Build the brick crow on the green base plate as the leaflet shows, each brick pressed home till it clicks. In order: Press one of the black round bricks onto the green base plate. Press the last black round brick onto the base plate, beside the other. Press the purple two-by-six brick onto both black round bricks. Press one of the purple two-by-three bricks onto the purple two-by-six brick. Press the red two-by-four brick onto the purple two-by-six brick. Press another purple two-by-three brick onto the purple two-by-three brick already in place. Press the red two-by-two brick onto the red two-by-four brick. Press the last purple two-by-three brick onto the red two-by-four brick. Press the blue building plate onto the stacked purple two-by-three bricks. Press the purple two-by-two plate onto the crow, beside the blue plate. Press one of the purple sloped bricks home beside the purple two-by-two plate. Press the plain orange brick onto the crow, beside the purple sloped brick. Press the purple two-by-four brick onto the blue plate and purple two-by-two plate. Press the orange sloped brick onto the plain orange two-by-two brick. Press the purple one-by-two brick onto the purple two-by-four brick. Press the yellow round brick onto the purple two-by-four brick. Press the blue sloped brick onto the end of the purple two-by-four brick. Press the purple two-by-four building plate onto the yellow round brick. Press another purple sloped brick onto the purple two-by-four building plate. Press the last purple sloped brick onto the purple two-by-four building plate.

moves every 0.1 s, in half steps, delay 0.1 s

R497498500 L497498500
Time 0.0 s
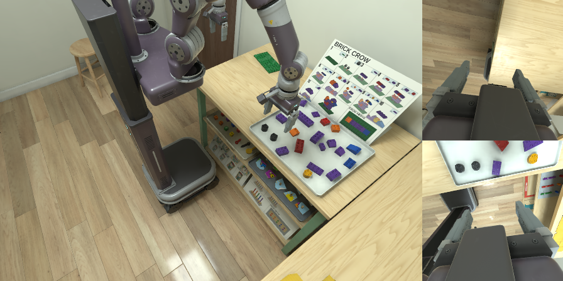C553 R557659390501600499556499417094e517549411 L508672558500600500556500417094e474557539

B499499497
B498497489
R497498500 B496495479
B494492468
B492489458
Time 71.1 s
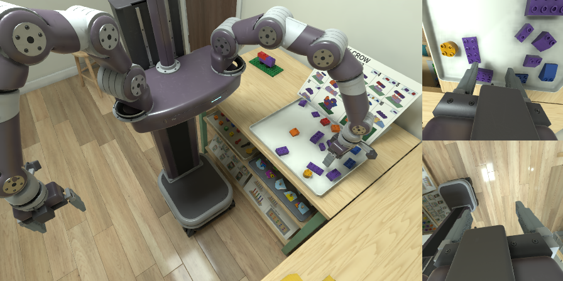C553 R395659305499600500417499444094e416550346 L619703373499600501585500552060e579595398

L508502467497502497500
L504500486
hold
hold
hold
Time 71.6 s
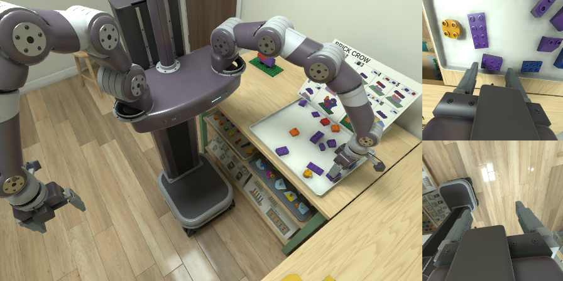C553 R395659305499600500417499444094e416550346 L621704364500600500586500551060e579601394

hold
hold
L498498504
hold
L498498504
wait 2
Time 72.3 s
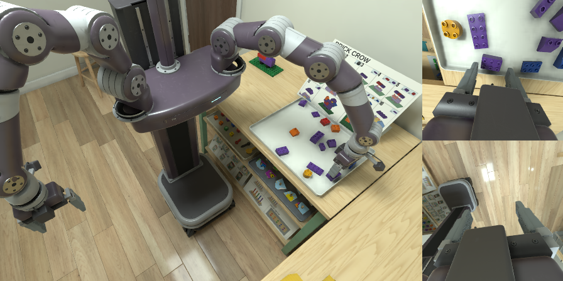C553 R395659305499600500417499444094e416550346 L621704364500600500586500551060e579600394

hold
L496512501500502500500
L493526501500506500500
L493534501
L498532501500502500500
L500526503
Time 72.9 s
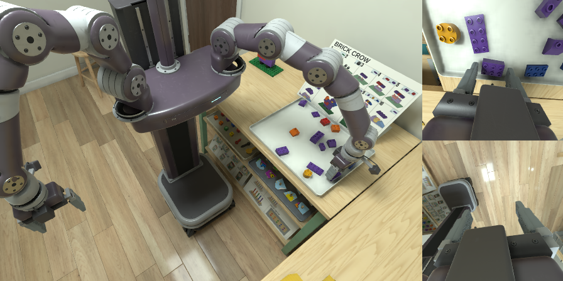C553 R395659305499600500417499444094e416550346 L620710364500600500587500549060e579604393

L500518503
L498510501
hold
hold
hold
L500498503500500500460
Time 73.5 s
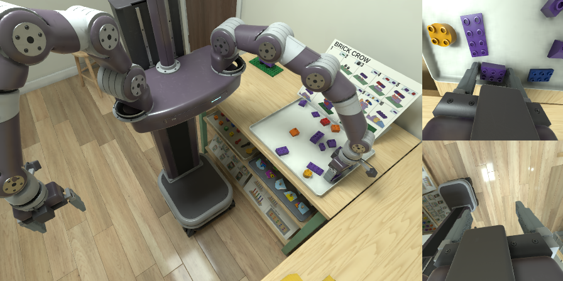C553 R395659305499600500417499444094e416550346 L620713364500600500587500549060e579609393

L500498503500500500460
L500498500500500500460
L500498500500500500490
L498498501500500500490
L498498504500500500490
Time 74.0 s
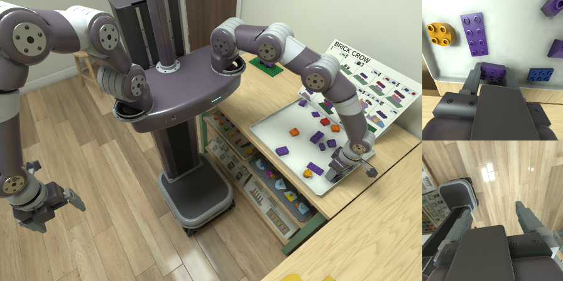C553 R395659305499600500417499444094e416550346 L621713364500600501587500549047e579609393

hold
hold
L500498500
hold
hold
hold
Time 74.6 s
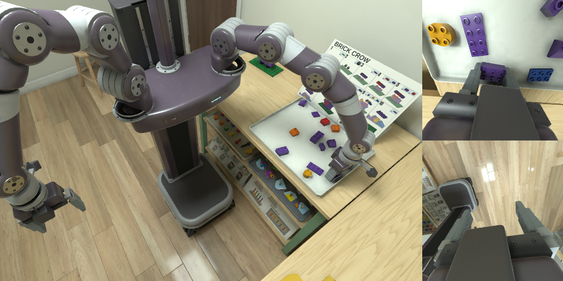C553 R395659305499600500417499444094e416550346 L620713364500600501587500549047e579609393

L498476504
L498452510498502501500
L492444536498508501500
L483454570500514500500
L479468595500520500500
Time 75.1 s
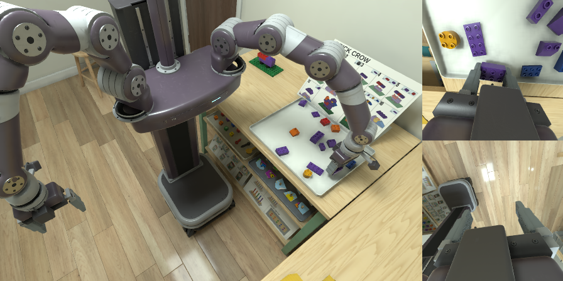C553 R395659305499600500417499444094e416550346 L619705369500600500589500545047e579600395

L475480609501524502500
L474486614501526502500
L473486616501524502500
L473486616501524502500
L473488616501526502500
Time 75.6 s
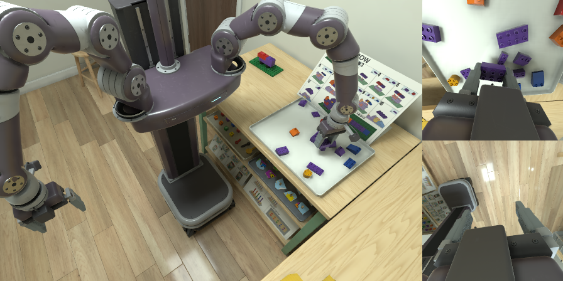C553 R395659305499600500417499444094e416550346 L614700397501600499597500525047e580584410

L473488616501526502500
L474488614501524502500
L476488616503524500500
L476488616503526500500
L473486616501526502500
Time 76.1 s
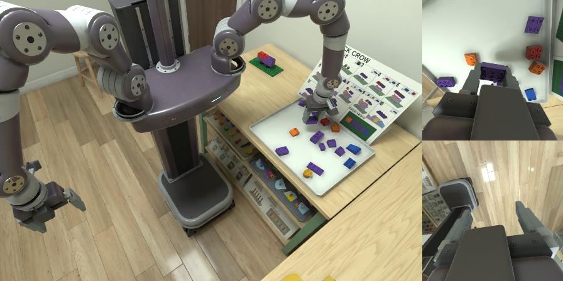C553 R395659305499600500417499444094e416550346 L607697427500600499600500502047e581576429

L473486616501524502500
L473490616501524502500
L474492614503526500500
L474492614503526500500
L474492614501524502500
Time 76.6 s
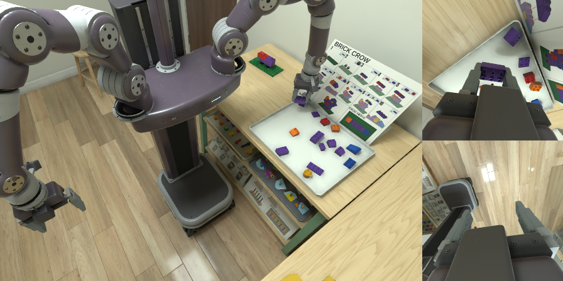C553 R395659305499600500417499444094e416550346 L601695457500600499598500479047e577572450

L473494616501524502500
L473496616503526500500
L476496616503526500500
L476494616501524502500
L473494616501524502500
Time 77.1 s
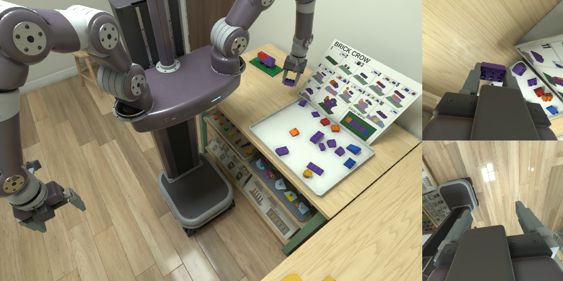C553 R395659305499600500417499444094e416550346 L595693487500600499591500457047e571573470

L474496614502526499500
L474496614502526499500
L474496614503524500500
L474498617503524500500
L474500614503526500500
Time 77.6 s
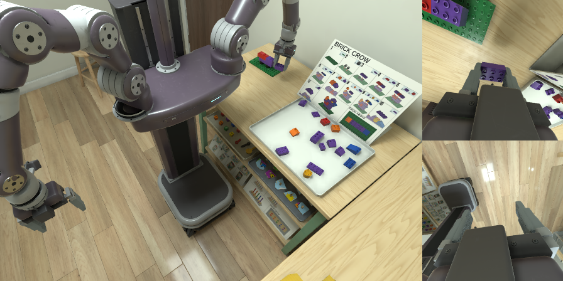C553 R395659305499600499417499444094e416550346 L589692517500600499579499438047e562577487

L475502612501526502500
L477504605501522502500
L481508585503518500500
L487508561503514500500
L493506532
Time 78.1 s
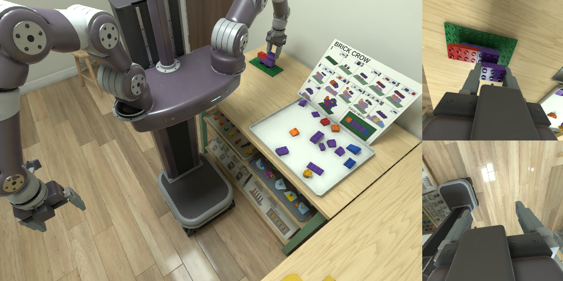C553 R395659305499600499417499444094e416550346 L583694543500600499565500424047e556588500

L498502510
L500500500502500499500
hold
hold
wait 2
L500498497
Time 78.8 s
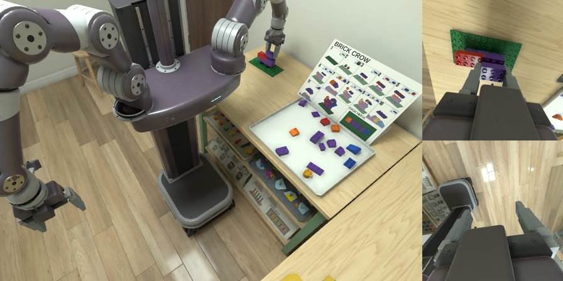C553 R395659305499600499417499444094e416550346 L583695546500600500563500423047e555591502

L500498494
hold
hold
hold
L503506500
L504514502
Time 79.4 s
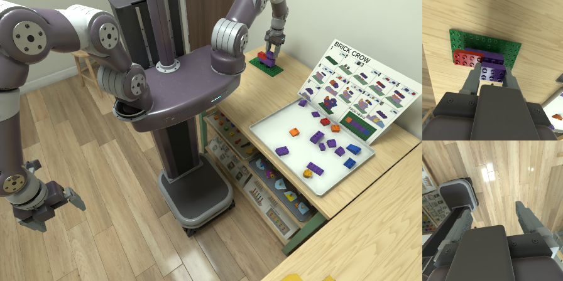C553 R395659305499600499417499444094e416550346 L583695545500600500563500423047e555591502

L504514502
L503510500
L502504499
hold
hold
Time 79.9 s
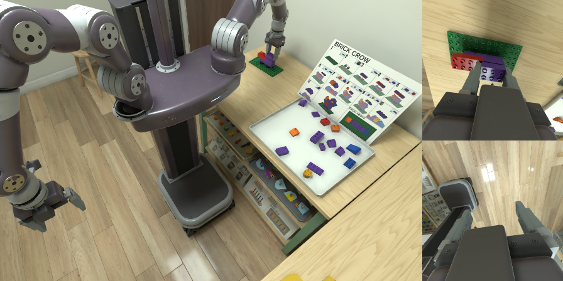C553 R395659305499600499417499444094e416550346 L584698546500600500564500423047e556594502

L499504498
L499510498
L499516498
L499522498
hold
hold
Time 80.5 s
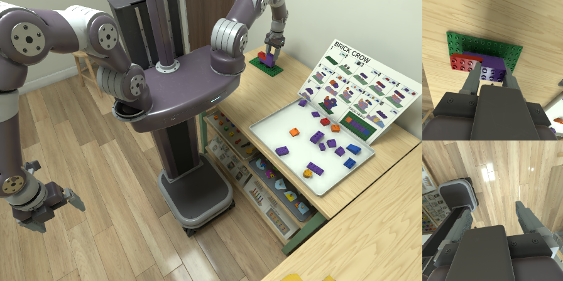C553 R395659305499600500417499444094e416550346 L584698546501600500563500423047e556595502

hold
L499508498
L500500497
hold
hold
hold
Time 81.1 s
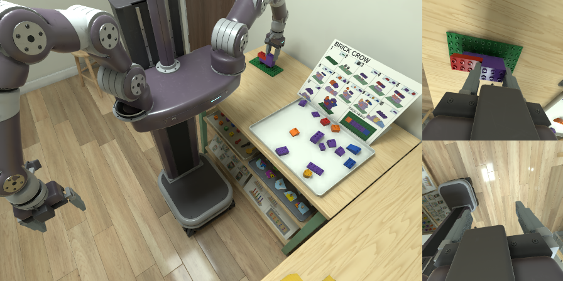C553 R395659305499600499417499444094e416550346 L584698546500600500564500423047e556595502

L499500498500500500511
hold
hold
hold
hold
hold
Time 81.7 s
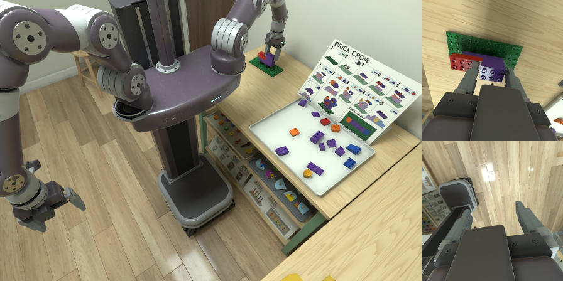C553 R395659305499600499417499444094e416550346 L584698546500600500564500423058e556595502

L500476497
L501454489
L503450461500502500500
L504464425500506500500
L507476401500508500500
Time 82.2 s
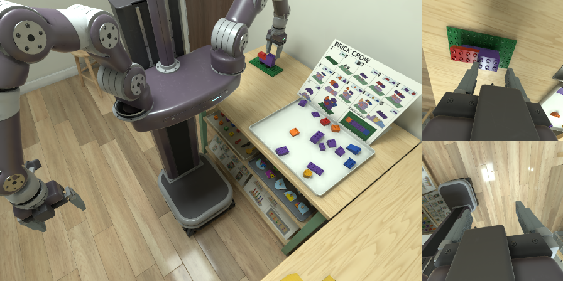C553 R395659305499600499417499444094e416550346 L584691540500600500563500422058e556587500

L513486389498508501500
L517496385498508501500
L523502385498508501500
L528508386499508498500
L532510388499508498500
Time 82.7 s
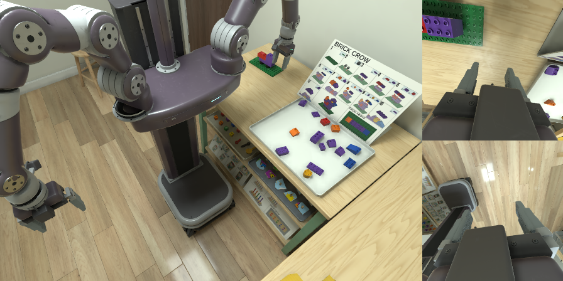C553 R395659305499600499417499444094e416550346 L588689511500600501557501418058e561574486

L537512389497508500500
L539512392498508501500
L542514393500508500500
L548514393499508498500
L552516395497508500500
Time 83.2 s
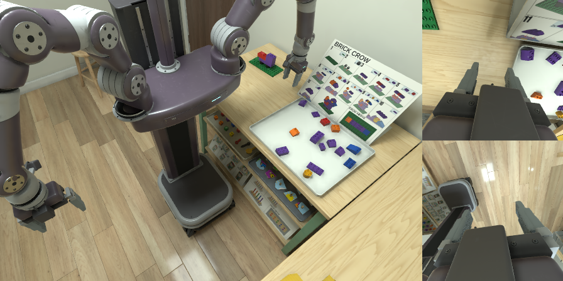C553 R395659305499600499417499444094e416550346 L598693483500600501551501414058e571572470

L556518399497508500500
L558520402499508498500
L564520405499508498500
L568520407499508498500
L570522410497508497500
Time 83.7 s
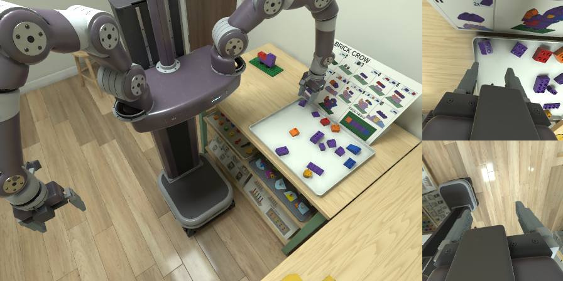C553 R395659305499600500417499444094e416550346 L613698457499600501545501411058e581578452

L572522412497508497500
L568520420499506498500
L557516435499506498500
L540512452
L525506473
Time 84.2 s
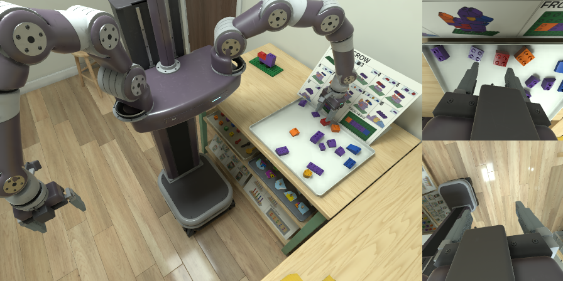C553 R395659305499600500417499444094e416550346 L629703436499600501539501408058e588589438

L511500491
hold
L500498500
hold
hold
hold
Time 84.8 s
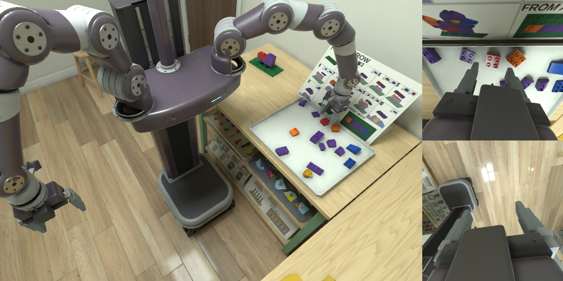C553 R395659305499600500417499444094e416550346 L631704434500600500539500408058e589592435

hold
L497498503
hold
L497498503
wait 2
L498504501500502500484
L498508504
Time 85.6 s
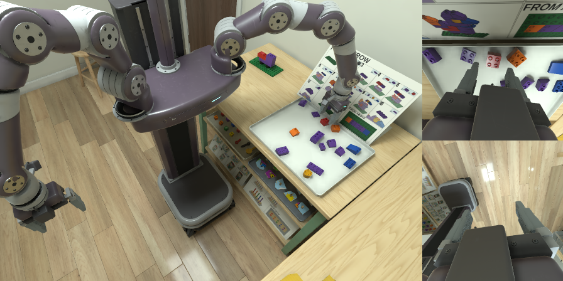C553 R395659305499600500417499444094e416550346 L631704434500600500539500408058e589592436

L498506504500500500500
L498500501
hold
L498500501
L498510501
L498522501
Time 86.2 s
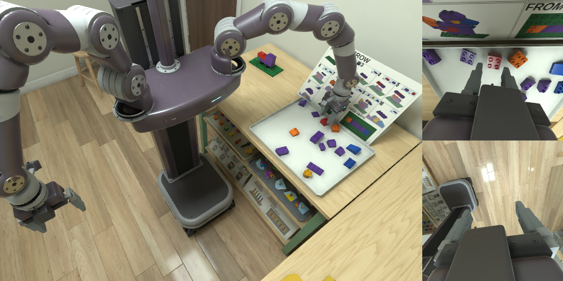C553 R395659305499600500417499444094e416550346 L631705434500600500539500408042e589593436

L498528501
L498526501
L498522501
L500516500
L500508500
